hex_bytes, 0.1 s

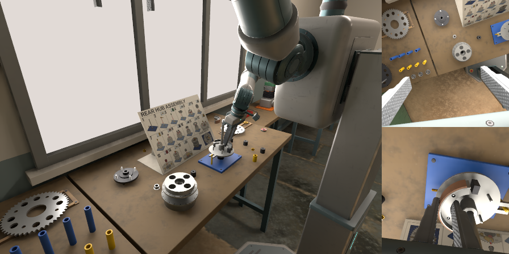R 181 496 951, -20 96 17, -65 0 -76, 22. L -163 -70 615, 0 100 0, 78 0 63, 128. Base. Camera 579, 0 40 92, 100 -1 0

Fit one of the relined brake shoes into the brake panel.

803800809800800800FFE800800800800800800000800800800
